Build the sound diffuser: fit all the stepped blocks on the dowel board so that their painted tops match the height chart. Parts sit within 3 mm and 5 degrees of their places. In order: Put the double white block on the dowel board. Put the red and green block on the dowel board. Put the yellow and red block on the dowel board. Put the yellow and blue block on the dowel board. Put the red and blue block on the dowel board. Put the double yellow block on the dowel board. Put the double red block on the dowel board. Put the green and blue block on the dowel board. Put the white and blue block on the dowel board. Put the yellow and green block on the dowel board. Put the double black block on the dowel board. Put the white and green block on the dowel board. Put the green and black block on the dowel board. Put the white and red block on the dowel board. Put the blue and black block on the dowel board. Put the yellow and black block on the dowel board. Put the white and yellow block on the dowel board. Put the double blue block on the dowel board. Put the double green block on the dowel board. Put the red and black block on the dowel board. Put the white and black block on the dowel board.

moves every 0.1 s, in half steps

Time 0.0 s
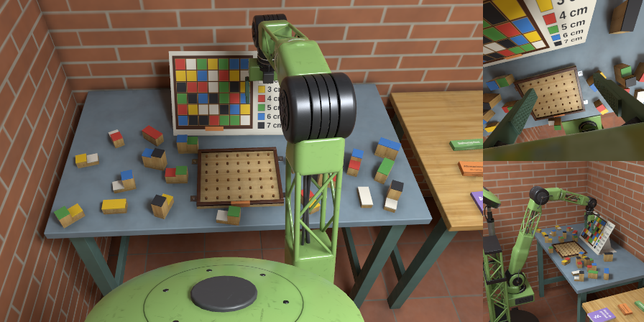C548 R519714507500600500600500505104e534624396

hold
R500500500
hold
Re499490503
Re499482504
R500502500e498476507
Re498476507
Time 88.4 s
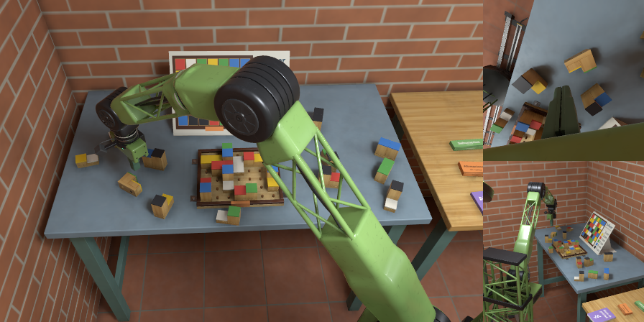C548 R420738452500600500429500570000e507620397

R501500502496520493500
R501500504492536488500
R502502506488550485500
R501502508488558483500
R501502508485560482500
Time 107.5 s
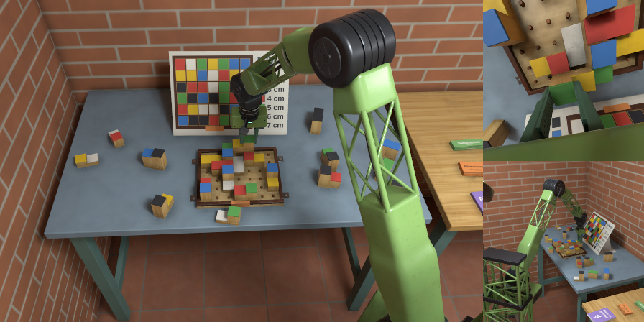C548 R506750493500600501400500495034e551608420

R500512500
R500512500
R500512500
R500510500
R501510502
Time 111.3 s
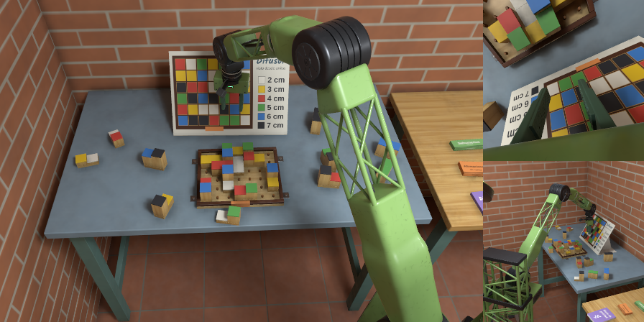C548 R492736520500600500401500516050e545619432

B495495499
B487487497
B477479495
B468471493
B461464492
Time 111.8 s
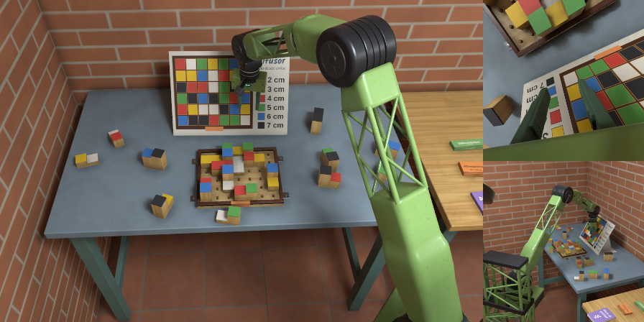C548 R510736523500600500401500517050e558619434

B456459491
R500500500 B454457491
B454456490
B456457490
B459460491
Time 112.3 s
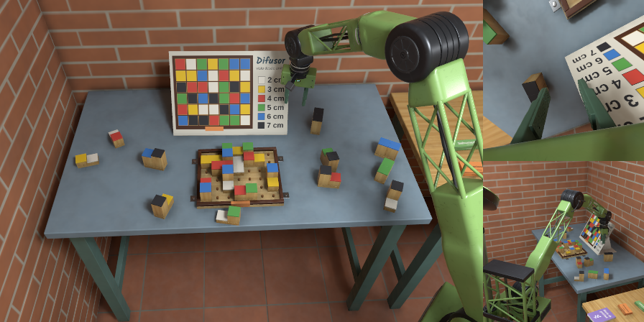C548 R551736529500600500402500521050e595619438

B464464493
B472471494
B480479495
B489489497
hold
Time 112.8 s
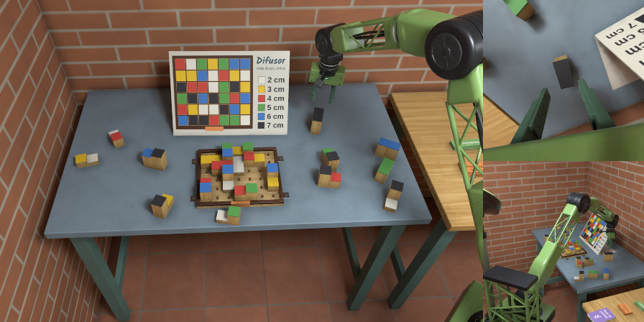C548 R571736531500600500403500522050e617619440

hold
hold
hold
hold
hold
R500528500
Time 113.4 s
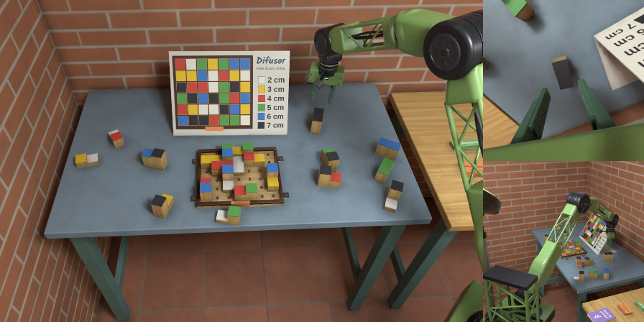C548 R570736531500600500403500522050e617619440

R500558500
R501580502
R500576500
R500568500
R500552500
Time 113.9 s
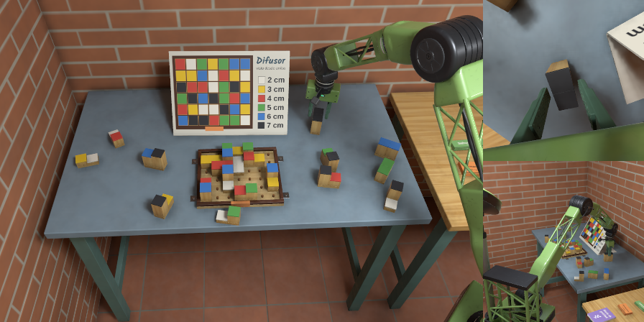C548 R570756531500600500403500522050e614625447

R502528499
R500510500
hold
R500498500500500500460
R500500500500500500460
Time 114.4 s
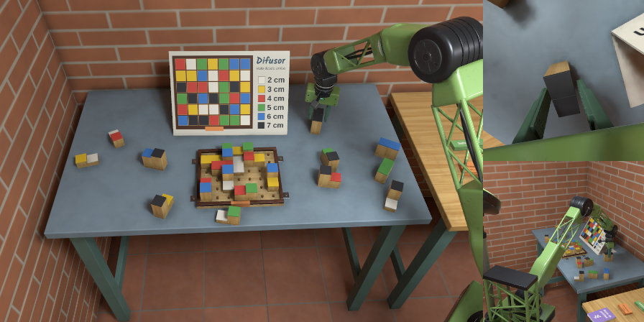C548 R570758531500600500403500522041e613627448

R500500500500500500460
R500500500500500500465
hold
hold
R499474498
R494444496
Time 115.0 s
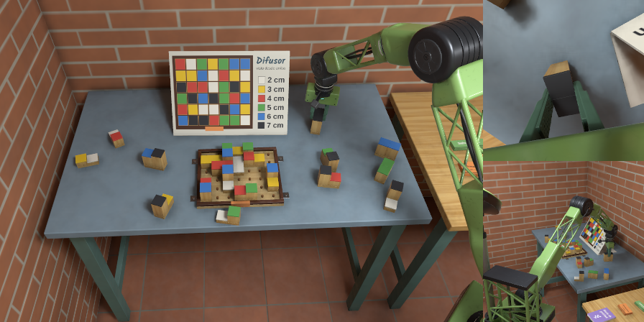C548 R570756531500600500403500522034e614626447

R480414479500508500500
R460406459500518500500
R437420433500528500500
R418450416500536500500
R409478408498540501500
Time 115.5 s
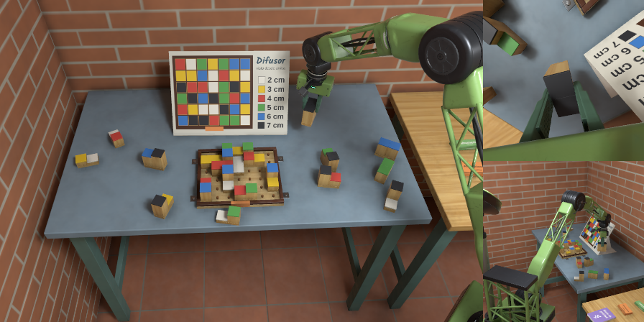C548 R557736518500600501409500541034e611616433

R407486403498542501500
R407494403498542501500
R406496403500542500500
R406492403500542500500
R405492402498542501500
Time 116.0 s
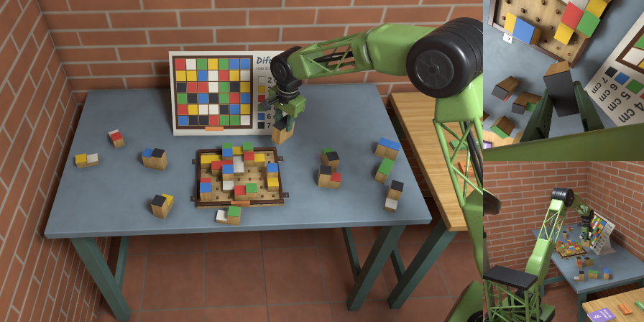C548 R532734493500600501432500573034e599612418

R407494401498542501500
R407492403500542500500
R406492403500542500500
R406494403498542501500
R407496403499542503500
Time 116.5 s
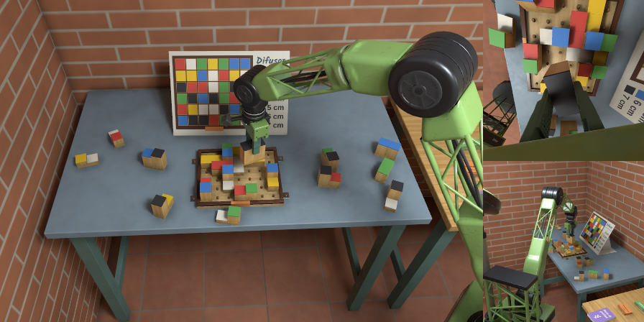C548 R506732467501600500465500594034e586612405

R411498406501540502500
R420506415500536500500
R434516432498530501500
R459526459498518501500
R482532483500508500500
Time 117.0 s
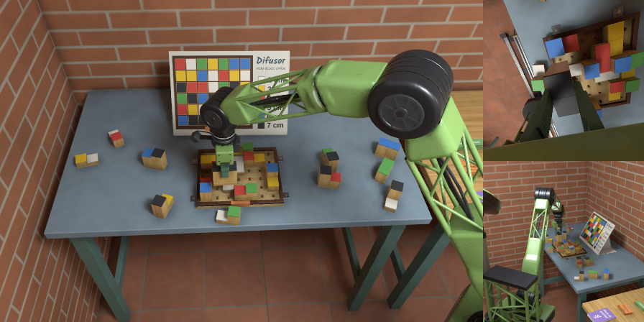C548 R487735447500600500494500600034e574616396

R494524496
hold
hold
hold
R500500500
R500504500
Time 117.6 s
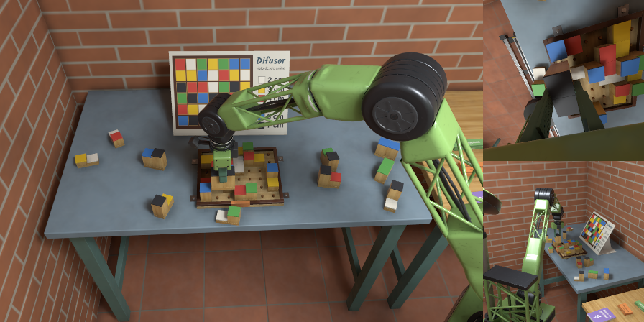C548 R486738446500600500495500600034e573617396

R498508501
R498510501
R500510500
R500512500
R500512500
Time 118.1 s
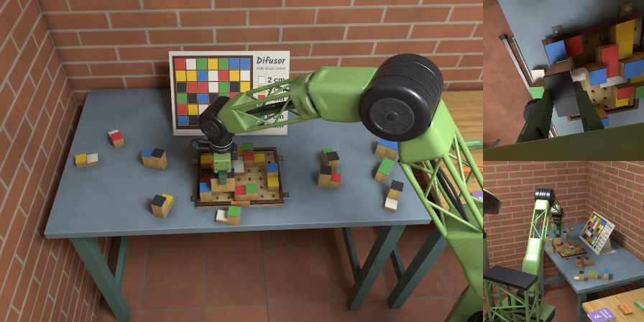C548 R486741447500600500495500600034e572618396

R497512499
R497510499
R497512499
R499510498
R499510498
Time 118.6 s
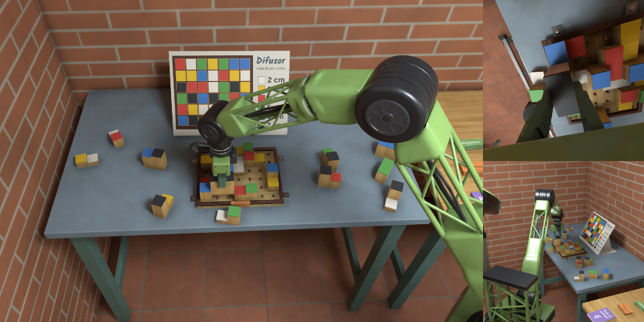C548 R486744446500600500495500600034e570619397

R500510500
R500512500
R500510500
R500510500
R500510500
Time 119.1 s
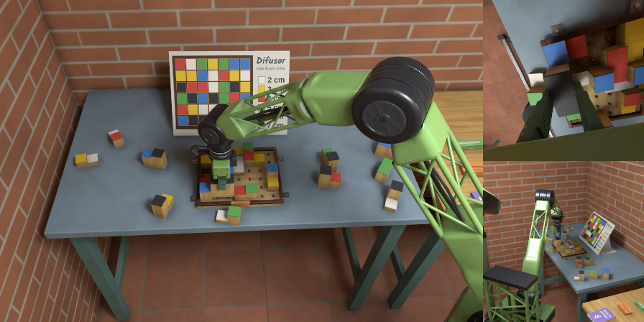C548 R486747446500600500495500600034e569620397

R500512500
R500512500
R500512500
R500510500
R501510502
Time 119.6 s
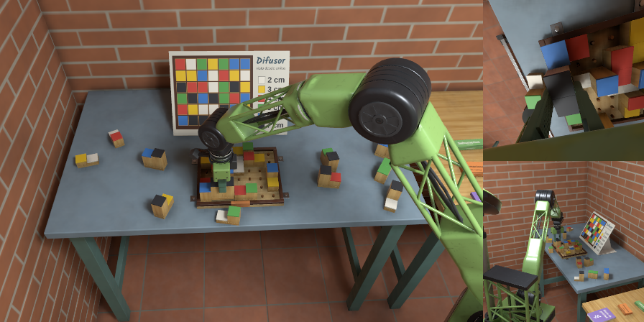C548 R486750446500600500495500600034e568622398

R501510504
R501510504
R501510502
R500510500
R500510500
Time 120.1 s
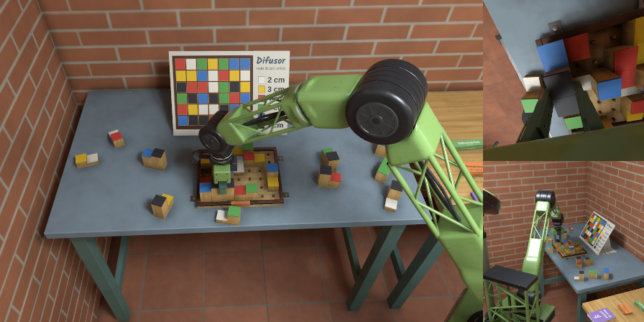C548 R486753447500600500495500600034e567623399

R500510500
R500510500
R500506500
hold
hold
R502502499500500500510
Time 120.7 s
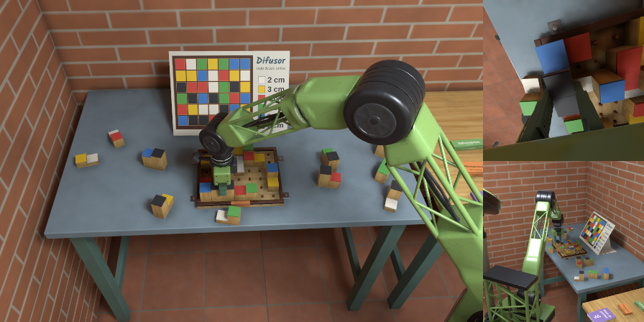C548 R486755447500600500495500600034e566624399

R502502499500500500508
hold
hold
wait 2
R500470500
R502444493500502500507
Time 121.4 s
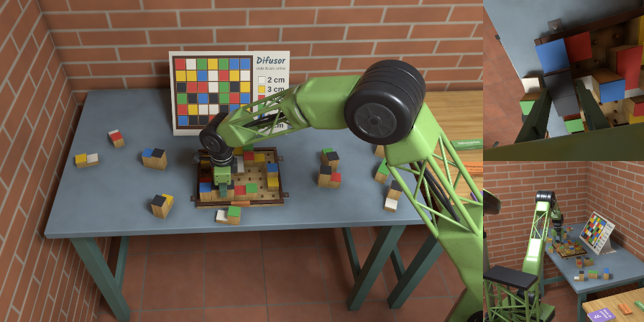C548 R486753447500600500495500600043e567623399

R519436457501514502500
R534458421500526500500
R539494410500526500500
R530534428500522500500
R518552460
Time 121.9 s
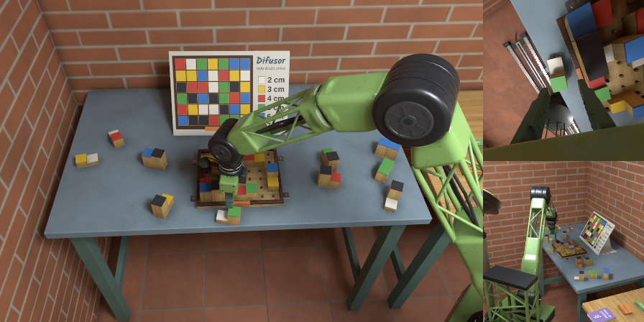C548 R493748430500600501513499599050e574613388

R507544485
R502528499
hold
R500500500
hold
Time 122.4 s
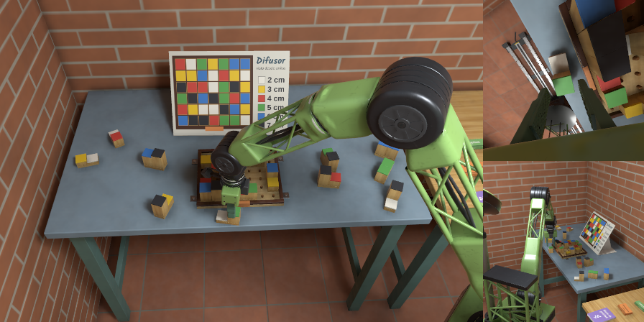C548 R494754428500600500514500599050e572614388

hold
hold
R500520500498502501500
R499540498
R497546499
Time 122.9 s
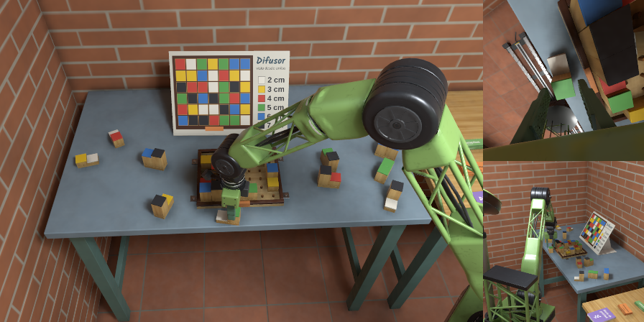C548 R494758428500600499515501599050e570616390

R497534499
R500520500
hold
hold
R500500500500500500460
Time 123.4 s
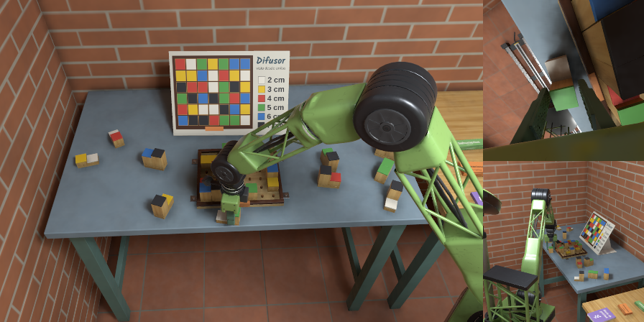C548 R494763428499600500515500599050e568619391

R500500500500500500460
R500500500500500500460
R500500500500500500460
hold
hold
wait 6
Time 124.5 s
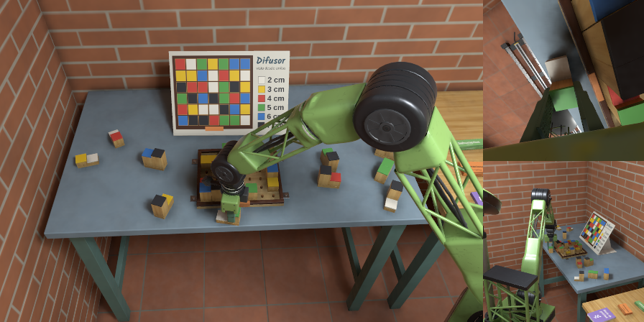C548 R494763428499600500515500599034e568619391

R500476500
R500446500
R500410500502500499500
R500392500501504497500
R508402504499524498500
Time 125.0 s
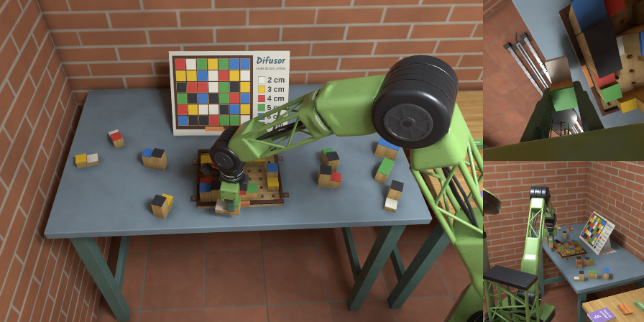C548 R494746428500600500516500599034e575612387

R515430512500548500500
R521464518500568500500
R522484520500578500500
R522500522500582500500
R524504521500582500500
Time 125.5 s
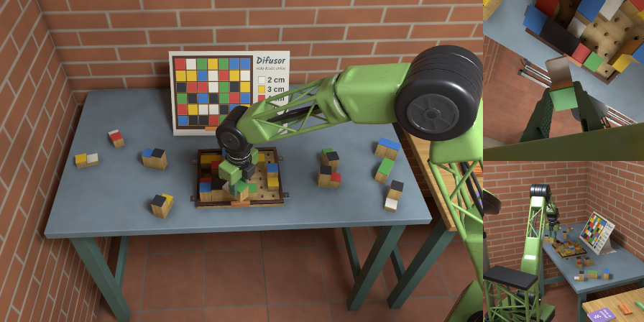C548 R499736432500600500570500571034e582607387

R525504519500582500500
R524504519500584500500
R524504519500584500500
R524504521500582500500
R524506521500582500500
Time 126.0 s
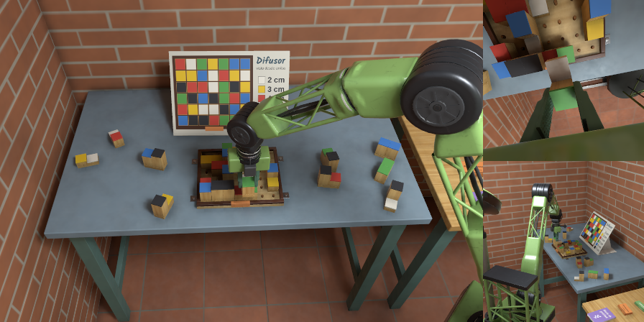C548 R505737437500600500600500501034e586606389

R524506519500582500500
R524504519500582500500
R524504521500584500500
R524506521500584500500
R524506519500582500500
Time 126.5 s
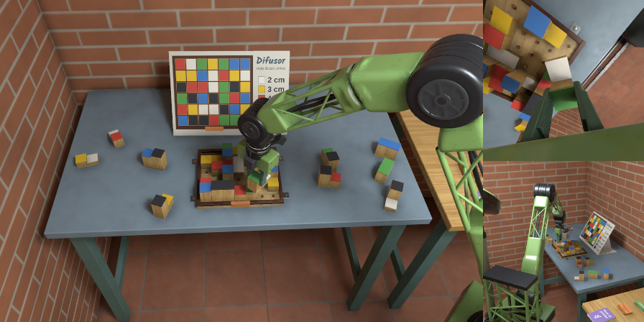C548 R512739443500600500572500431034e589605392

R524504519500582500500
R524506519500580500500
R521510518502570499500
R518516515502558499500
R511526509500536500500
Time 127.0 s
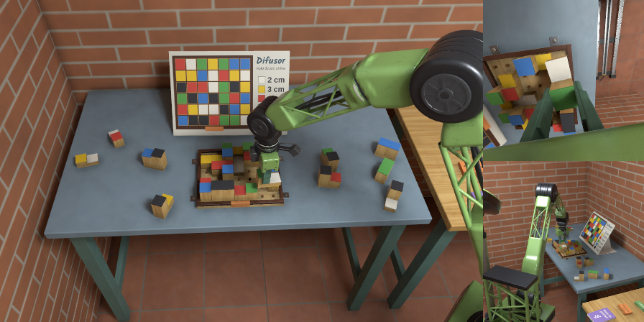C548 R518741447500600500513500401034e591605395

R506532504500518500500
R500520500
hold
R500498500
hold
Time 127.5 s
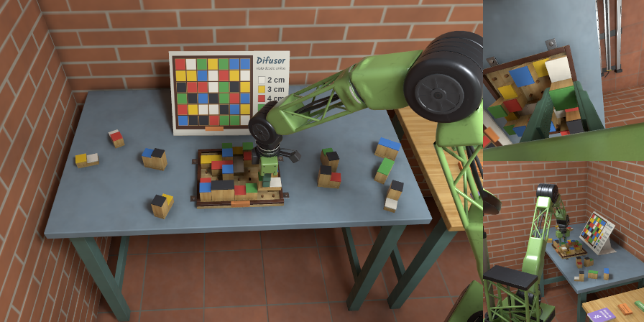C548 R518746448500600500505500400034e590607397

R500502500
R501504502
R501508502
R501510502
R500512500
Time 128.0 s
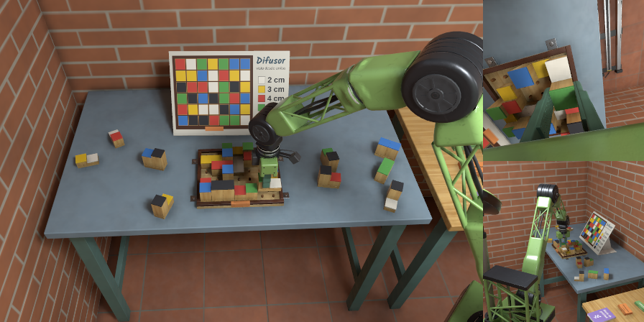C548 R518747448500600500505500400034e589607397

R500512500
R499512498
R499512498
R499512498
R501512497
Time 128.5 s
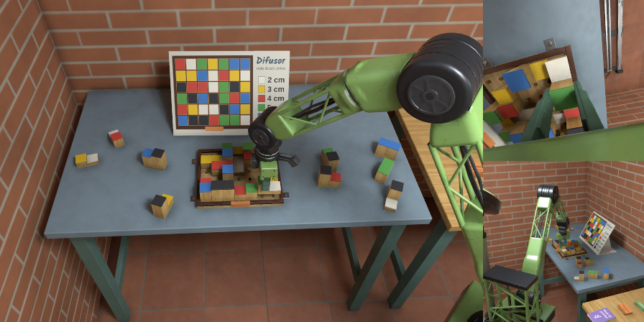C548 R518751448500600500505500400034e587609398

R502512499
R500510500
R498510501
R498510501
R499512503
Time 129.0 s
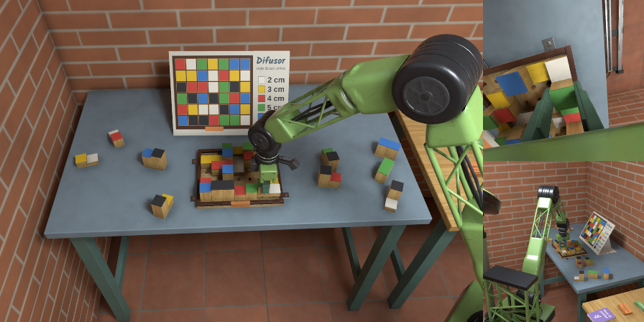C548 R518754448500600500505500400034e586610399

R499510503
R498510501
R500512500
R501512502
R499512503
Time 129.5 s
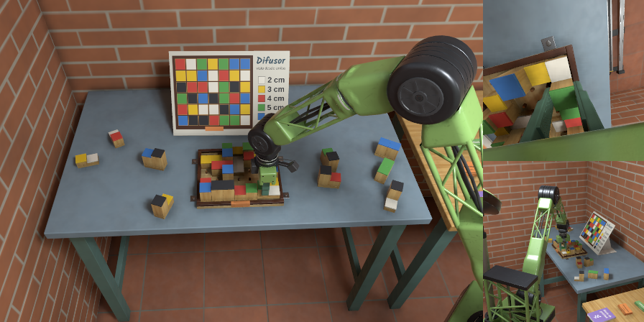C548 R518757448500600500505500400034e585611400

R498510501
R499510498
R501510497
R500512500
R500510500
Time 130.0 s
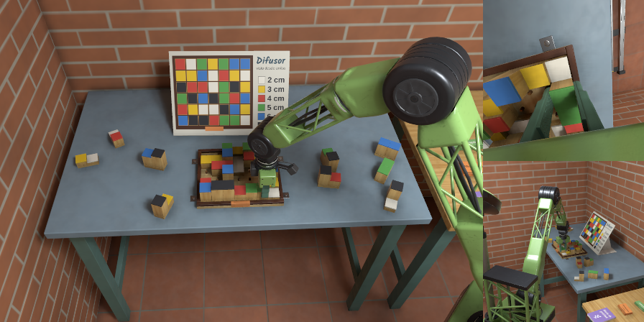C548 R518760448500600500505500400034e583613401

hold
hold
R500500500
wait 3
R500500500500500500510
R500500500500500500509
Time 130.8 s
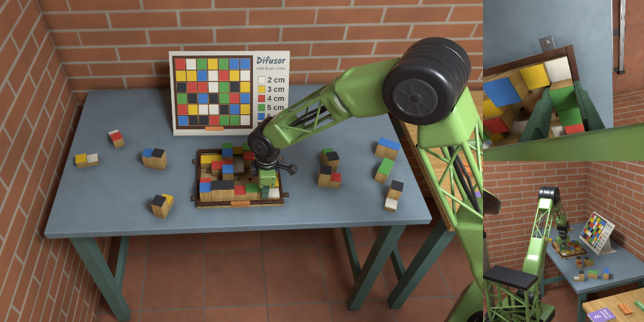C548 R518760448500600500505500400040e583613401

hold
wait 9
R502500499
hold
hold
hold
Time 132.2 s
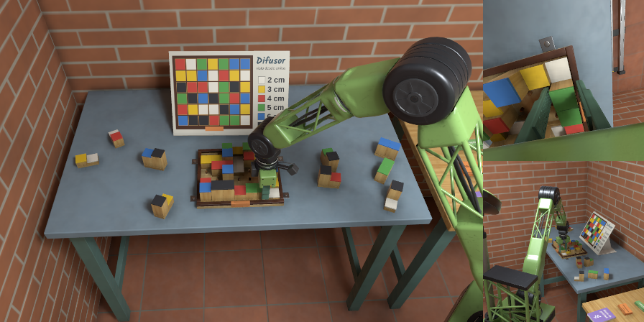C548 R518760448500600500505500400043e583613401

R500476500498500501500
R503450503498496501500
R524434515500480500500
R548438528500460500503
R569456540500444500500
